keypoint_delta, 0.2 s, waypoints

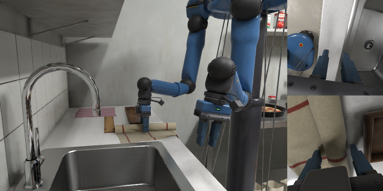R 5 349 1069, 0 100 0, -17 0 99, 66. L 191 249 624, -17 98 -5, -97 -18 -17, 30. Base. Camera 370, 0 17 99, 100 0 0

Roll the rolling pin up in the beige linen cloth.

R503498485 L500500500 B500500500
